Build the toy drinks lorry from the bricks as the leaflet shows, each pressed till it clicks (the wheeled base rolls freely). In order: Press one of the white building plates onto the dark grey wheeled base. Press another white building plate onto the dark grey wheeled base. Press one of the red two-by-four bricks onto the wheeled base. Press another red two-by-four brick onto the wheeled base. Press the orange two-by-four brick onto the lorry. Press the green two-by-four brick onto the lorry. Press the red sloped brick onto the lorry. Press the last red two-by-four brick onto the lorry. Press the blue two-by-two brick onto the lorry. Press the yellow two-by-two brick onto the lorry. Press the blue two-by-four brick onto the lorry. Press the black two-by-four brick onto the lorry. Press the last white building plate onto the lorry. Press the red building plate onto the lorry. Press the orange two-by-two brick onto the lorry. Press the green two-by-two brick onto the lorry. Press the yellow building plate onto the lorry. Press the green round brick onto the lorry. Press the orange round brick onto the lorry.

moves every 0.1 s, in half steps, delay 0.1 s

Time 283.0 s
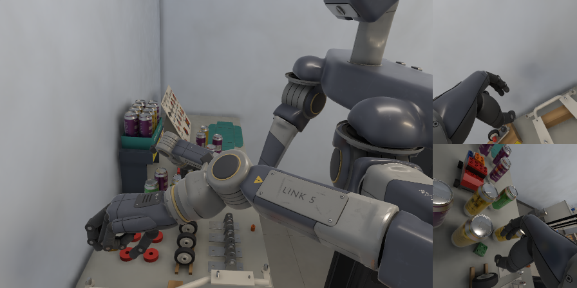C524 R487656493513599492554500584042t515518624i523575626m506575625r490540566l478539560e534616436 L465592346463593500593537500042t515481624i524425626m507425626r490460566l479461560e561545287

R504586502t500499500m500501500
R502568502
R502560500
R504556500
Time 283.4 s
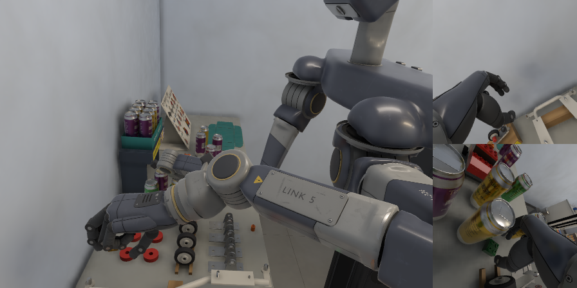C524 R487674493513599492554500584044t515517624i524576626m506576625r490540566l478539560e536619439 L465592346463593500593537500042t515481624i524425626m507425626r490460566l479461560e561545287

R502538502
R502518502
hold
hold
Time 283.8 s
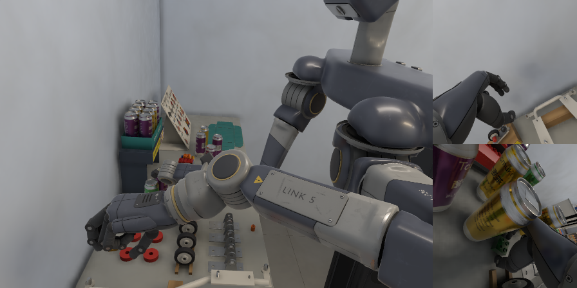C524 R487681493513599492554500584044t515517624i524576626m506576625r490540566l478539560e537620440 L465592346463593500593537500042t515481624i524425626m507425626r490460566l479461560e561545287

hold
R500500502t500505500i500494500m500495500
hold
R500498500
R500498500t500504500i500494500m500495500
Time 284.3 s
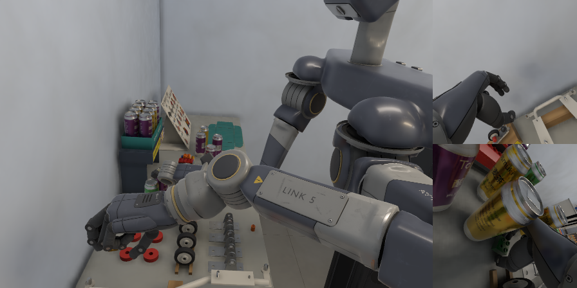C524 R487681493513599492554500584035t515521624i524571626m506572625r490540566l478539560e536619440 L465592346463593500593537500042t515481624i524425626m507425626r490460566l479461560e561545287

Rt500503500i500494500m500495500
Rt500503500i500494500m500495500
R502500502t500499500i500499500m500495500
Rt500501500i500498500m500499500
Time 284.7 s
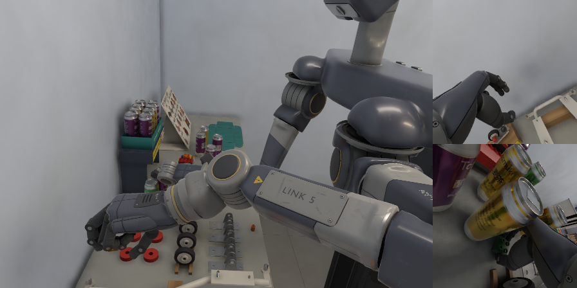C524 R487681493513599492554500584029t515522624i524566626m506567625r490540566l478539560e536619440 L465592346463593500593537500042t515481624i524425626m507425626r490460566l479461560e561545287

Rt502516497i499492498m500494498r500500498l501500499
Rt503530491i498485495m500489495r500500497l501500497
Rt504539485i497481493m500484492
Rt504537485r500500497
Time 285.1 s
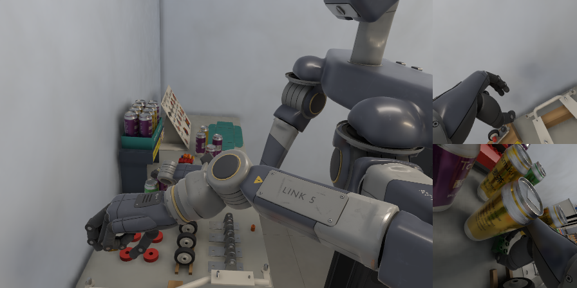C524 R487681493513599492554500584026t515524624i524565626m506566625r490540564l479539558e536619440 L465592346463593500593537500042t515481624i524425626m507425626r490460566l479461560e561545287

Rt504537485i497479492m499482492r500500497l501500497
hold
R502494502r499500497
R502470502r499500497l500500498
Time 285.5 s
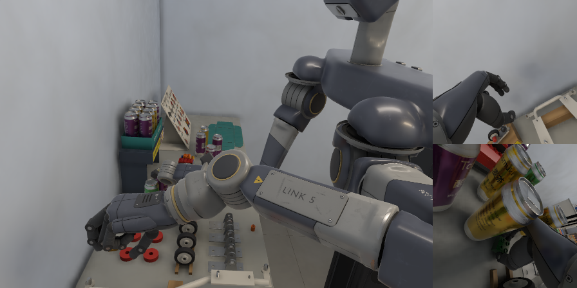C524 R487681493513599492554500584025t515525624i523565626m507566625r491540561l480539555e536619440 L465592346463593500593537500042t515481624i524425626m507425626r490460566l479461560e561545287

R500438502e495490484
R500408502e488484481
R500390502500498500500r500501498l500501499e486484483
R499384508500480500500e493490489
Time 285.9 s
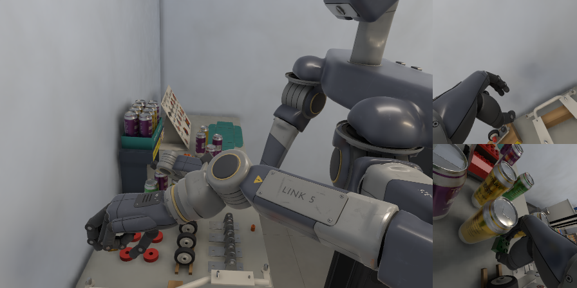C524 R487665493513599492554500584025t515525624i523565626m506566625r490540558l479539553e535617437 L465592346463593500593537500042t515481624i524425626m507425626r490460566l479461560e561544287

R498386516500462500500e496490482
R497394532500450500500r500501499l500501499e494488482
R495404551500442500500e488492499
R491418571500438500500e481498516
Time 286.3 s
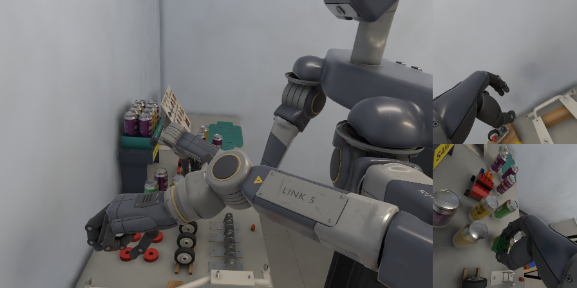C524 R486641498514599495527501596025t515525624i523565626m506566625r490541557l478541552e534615434 L465592346463593500593537500042t515481624i524425626m507425626r490460566l479461560e561544287

R488434585500440500500r500501499l500501499
R487448596500440500500
R486458604500438500500e461496556
R486472612500438500500
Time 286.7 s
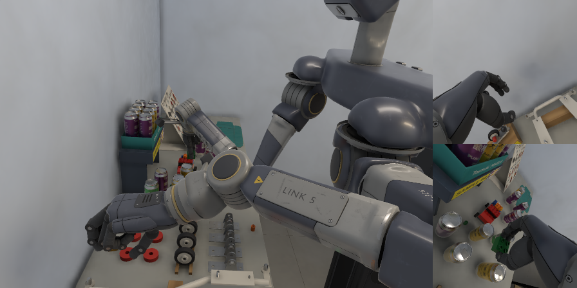C524 R483627517515599501481502598025t515525624i523565626m506566625r490542556l478542551e526614443 L465592346463593500593537500042t515481624i524425626m507425626r490460566l479461560e561545287

R487486616500440502500
R487500616500440502500
R487510614500440502500
R486522610500440502500
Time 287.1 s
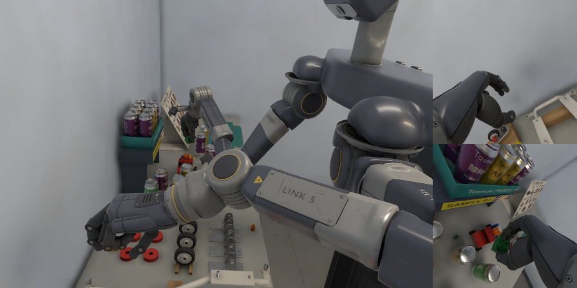C524 R479625542513599507440502580025t515525624i523565626m506566625r490542556l478542551e516610461 L465592346463593500593537500042t515481624i524425626m507425626r490460566l479461560e561545287

R487534602500438502500
R490548591498438502500
R491560579498440502500e500480590
R494572561498440502500e509484579
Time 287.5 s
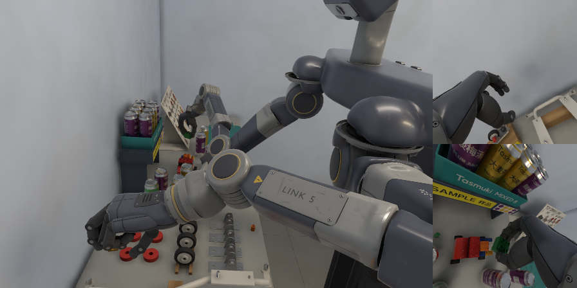C524 R477633564509599512411503545025t515525624i523565626m506566625r490542556l478542551e514606482 L465592347463593500593537500042t515481624i524425626m507425626r490460566l479461560e561545287

R496578543498442504500e519490573
R498574524500454504500
R501560508500468502500
R502536498498484500500
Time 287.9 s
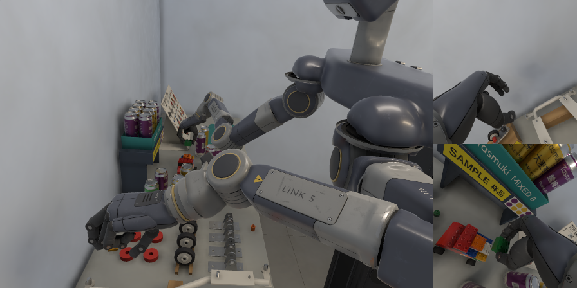C524 R475648573503599514400502509025t515525624i523565626m506566625r490542556l478542551e518605494 L465592347463593500593537500042t515481624i524425626m507425626r490460566l479461560e561545287

hold
hold
hold
hold
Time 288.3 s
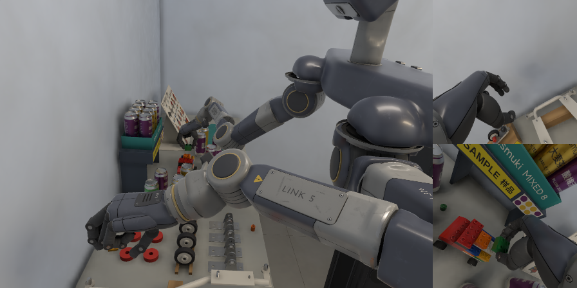C524 R475651572502599513400502504025t515525624i523565626m506566625r490542556l478542551e519605495 L465592347463593500593537500042t515481624i524425626m507425626r490460566l479461560e561545287

hold
R502500498500498500500
hold
R502498498
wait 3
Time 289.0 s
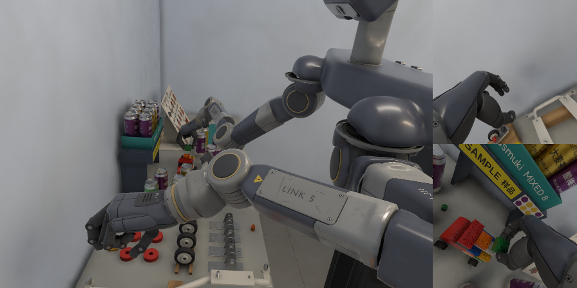C524 R475651572502599513400502504025t515525624i523565626m506566625r490542556l478542551e519605495 L465592347463593500593537500042t515481624i524425626m507425626r490460566l479461560e561545287

R502510500500504500500
R500522502500508500500
R500530500
R502530498502502502500
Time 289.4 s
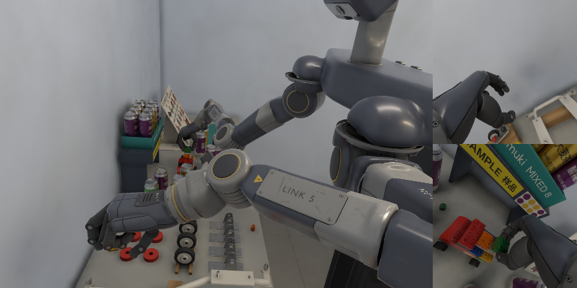C524 R475656572503599513400502507025t515525624i523565626m506566625r490542556l478542551e520606494 L465592347463593500593537500042t515481624i524425626m507425626r490460566l479461560e561545287

R504520498
R502506498500500500500
hold
hold
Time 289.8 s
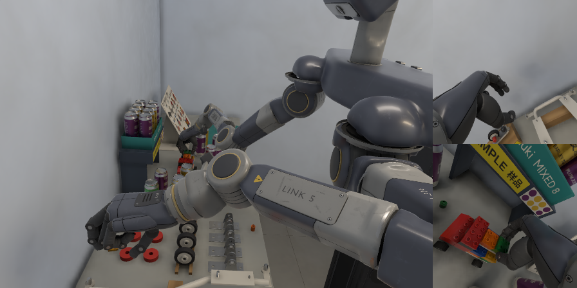C524 R475658572502599513400501507025t515525624i523565626m506566625r490542556l478542551e520607493 L465592347463593500593537500042t515481624i524425626m507425626r490460566l479461560e561545287

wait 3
R502500500
hold
Rt504537484i498480493m499483493r499501500
R502500500
R502504500
R502504500
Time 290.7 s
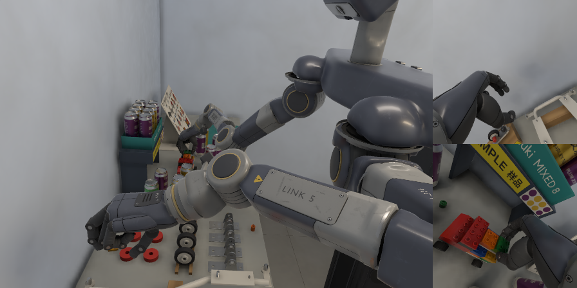C524 R475659572502599513400501507025t515526624i523565626m506566625r490543556l478542551e520607494 L465592347463593500593537500042t515481624i524425626m507425626r490460566l479461560e561545287

R504502500
hold
R502502500
R500502498
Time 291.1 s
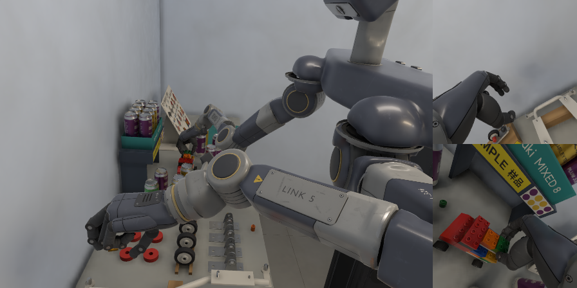C524 R475659572502599513400501507025t515526624i523565626m506566625r489543556l478542551e520607494 L465592347463593500593537500042t515481624i524425626m507425626r490460566l479461560e561545287

R502502498
R502506498
R502510498
R504514496
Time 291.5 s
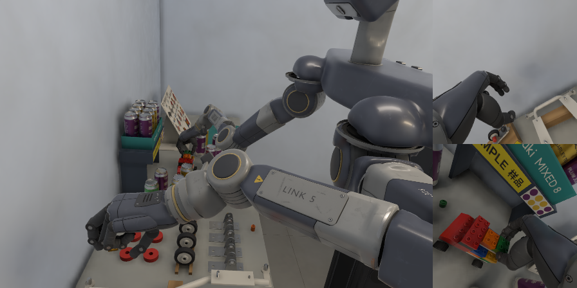C524 R475659572502599514400501508025t514526624i523565626m506566625r489543556l478542551e521607493 L465592346463593500593537500042t515481624i524425626m507425626r490460566l479461560e561545287

R503518494498498498500
R503520494
R504522496
R504526496496500498500
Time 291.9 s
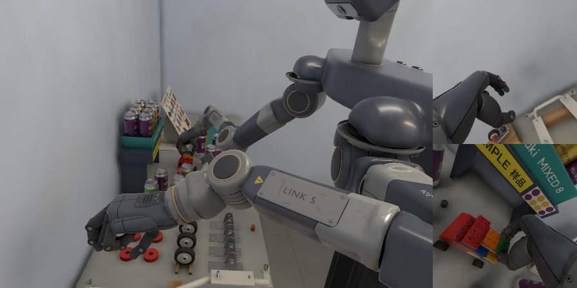C524 R475660571502599514400501507025t514525624i523565626m506566625r489543556l478542551e521608493 L465592346463593500593537500042t515481624i524425626m507425626r490460566l479461560e560545287

R505528493
R506530495
hold
R500504504500500500500
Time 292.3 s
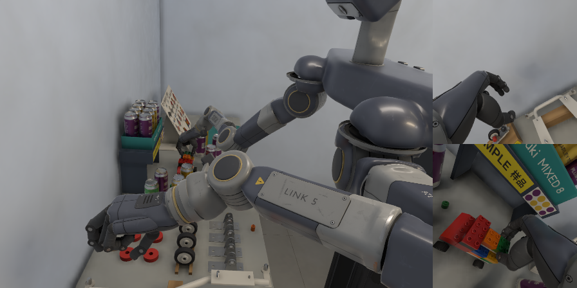C524 R475661571502599513400501508025t514525624i523565626m506565624r489543556l478542551e521608493 L465592346463593500593537500042t515481624i524425626m507425626r490460566l479461560e560545287

R503504506
hold
hold
hold
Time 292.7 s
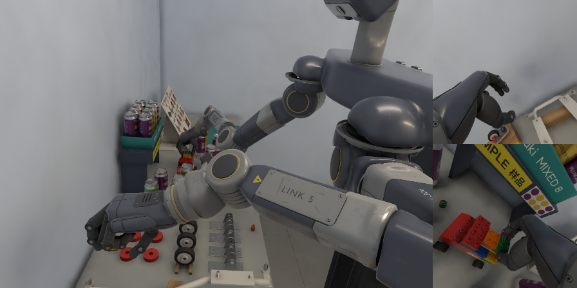C524 R475660572501599513400500508025t514525624i523565626m506566625r489543556l478542551e521608493 L465592347463593500593537500042t515481624i524425626m507425626r490460566l479461560e560545287

hold
hold
hold
hold
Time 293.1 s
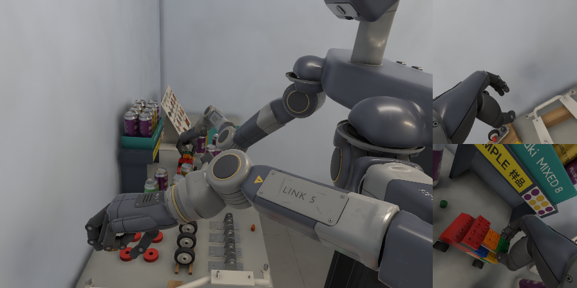C524 R475660571501599513400500508025t514525624i523565626m506566625r489543556l478542551e521608493 L465592346463593500593537500042t515481624i524425626m507425626r490460566l479461560e561544287

hold
R502508500500498498500t502520495i499489497m500491497
R502510500t500499500i500499500m500499500
R504506498498500498500t500499500i500502500m500501500
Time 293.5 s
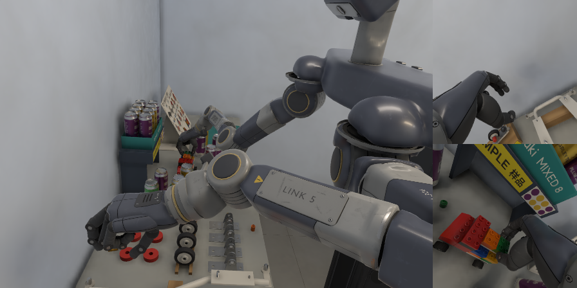C524 R475660572502599514400501507026t514524624i523565626m507566625r489543556l478542551e521608493 L465592346463593500593537500042t515481624i524425626m507425626r490460566l479461560e561545287

R504500498t500498500i500503500m500503500
R504496500t500497500i500504500m500504500
R502494500t500494500i500508500m500508500r500499502l500499501
R502482500m500508500r500500504l501497503
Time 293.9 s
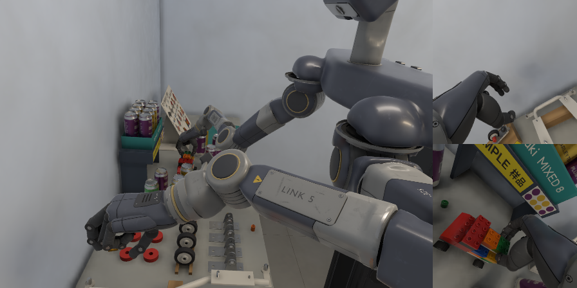C524 R475660571502599513400502507033t514521624i524569626m507570625r489543556l478542551e521608493 L465592347463593500593537500042t515481624i524425626m507425626r490460566l479461560e561545287

R502470500t501498500m500504500r500499504l500499504
R500466500r500498506l501499503
R500468500r500498505l501500506
R502478500r500499504
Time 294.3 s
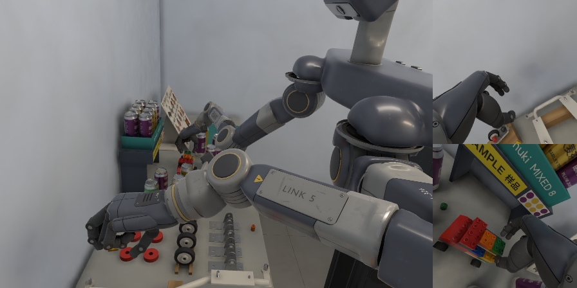C524 R475654571502599513400501507042t515518624i524575626m507575625r490541562l478540555e520607493 L465592347463593500593537500042t515481624i524425626m507425626r490460566l479461560e561544287

Rt500501500
Rr500500502
hold
R502496500
R502474500
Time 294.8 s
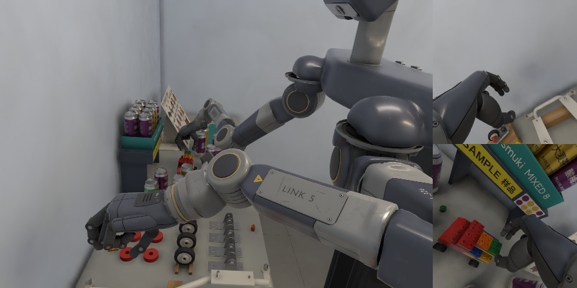C524 R475653571502599513400501507041t515519624i524575626m507575625r490540566l479540559e519606493 L465592347463593500593537500042t515481624i524425626m507425626r490460566l479461560e561544287

R500450500
R500442500
R502446500
R502468498
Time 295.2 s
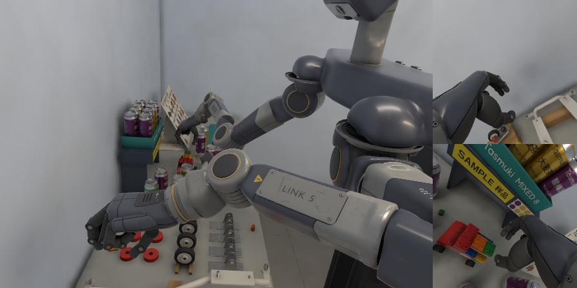C524 R475643571502599513400501507041t515519624i524575626m507575625r490540566l479540559e517604494 L465592347463593500593537500042t515481624i524425626m507425626r490460566l479461560e561544287

hold
hold
hold
Rt500499501i500501500m500499500
Rt500493501i499509501m499491497
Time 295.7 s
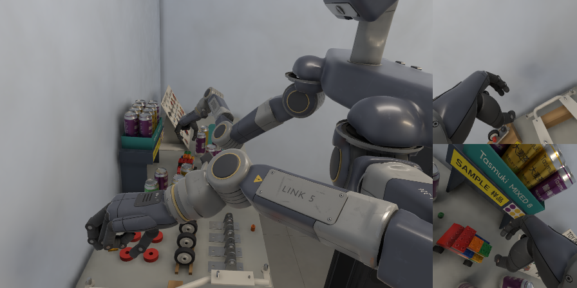C524 R475640571502599513400501507041t515519624i524575626m507575625r490540566l479540559e517604494 L465592347463593500593537500042t515481624i524425626m507425626r490460566l479461560e561544287

Rt500482502i496520501m498476479
Rt500474499i495525499m499470459
Rt500476498i494521497m501478458
Ri495512497m501492474
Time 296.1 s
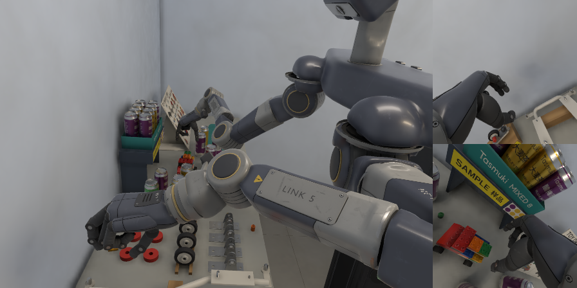C524 R475640571502599513400501507063t515495625i519601626m506544588r490540566l479540559e517604494 L465592347463593500593537500042t515481624i524425626m507425626r490460566l479461560e561544287

Rm501498490
Rm500500495
Rm500501495
Rt500499500
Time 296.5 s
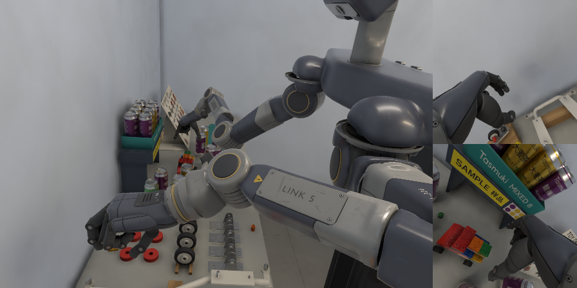C524 R475640571502599513400501507070t515488623i516604624m506543576r490540566l479540559e517604494 L465592347463593500593537500042t515481624i524425626m507425626r490460566l479461560e561544287

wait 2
R502498500
hold
R502492500
R502470500
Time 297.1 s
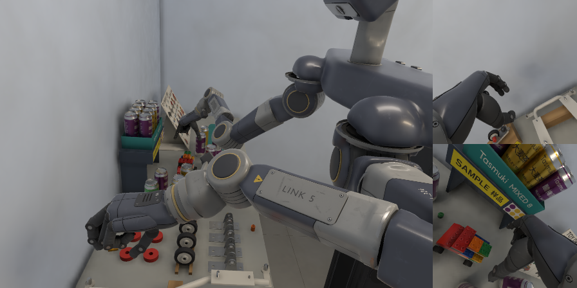C524 R475640571502599513400501507071t515488623i516604624m506544574r490540566l479540559e517603494 L465592347463593500593537500042t515481624i524425626m507425626r490460566l479461560e561545287

R502450500e484478503
R502442500
R502448500
R502470500
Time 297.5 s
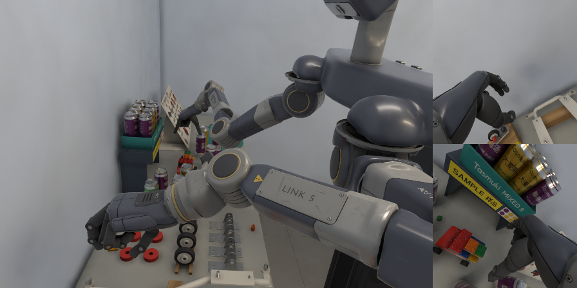C524 R474630571502599513400501507071t515488623i516604624m506544574r490540566l479540559e514599496 L465592347463593500593537500042t515481624i524425626m507425626r490460566l479461560e561545287

R502490500
hold
hold
hold
R502496500
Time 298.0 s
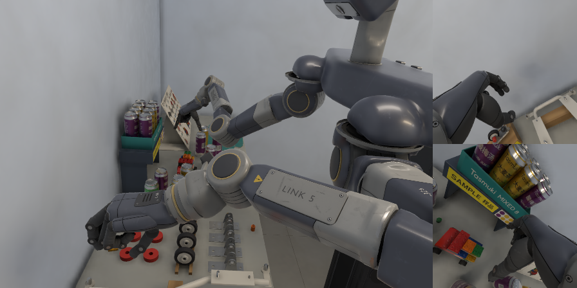C524 R475628572502599513400501507071t515488623i515604624m506544574r490540566l479540559e514599496 L465592347463593500593537500042t515481624i524425626m507425626r490460566l479461560e561545287

R502488504502504502500
R503476510504508504500e502502504
R503464514506510503500e507504509
R506452518507512505500e509504513
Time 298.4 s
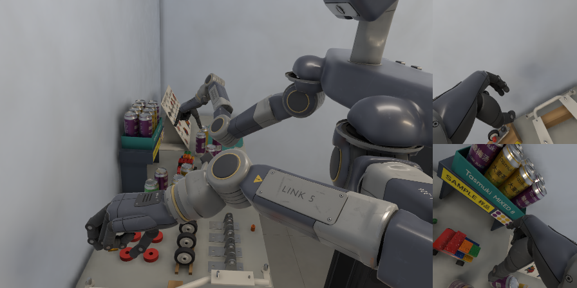C524 R475623574501599515401499512071t515488623i515604624m506544574r490540566l479540559e515599497 L465592347463593500593537500042t515481624i524425626m507425626r490460566l479461560e561545287

R504442518507514509500e511504513
R501432516509518511500e513504515
R499422512511518513500e516504517
R495414507511518515500e518506520
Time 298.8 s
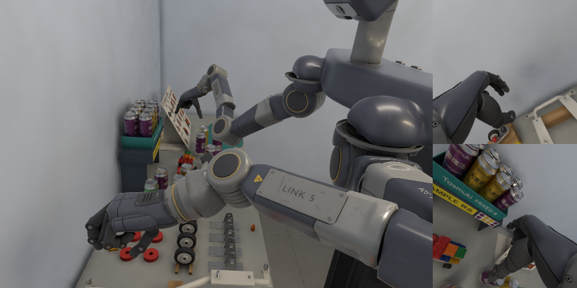C524 R474608578496597522403491524071t515488623i515604624m506544574r490540566l479540559e518600500 L465592347463593500593537500042t515481624i524425626m507425626r490460566l479461560e561544287

R490408497510516517500e520506522
R487406487510514521500e522506522
R481404474510510523500e524506522
R476408458508506523500e526506524
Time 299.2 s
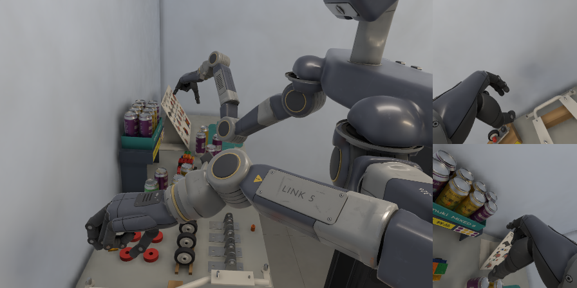C524 R470588575485594531409474533071t515488623i515604624m506544574r490540566l479540559e522601505 L465592347463593500593537500042t515481624i524425626m507425626r490460566l479461560e561544287

R471412442506504522500e526504524
R467422425504500522500e528504523
R466436411502494522500e530506523
R469450400502490518500e532504525
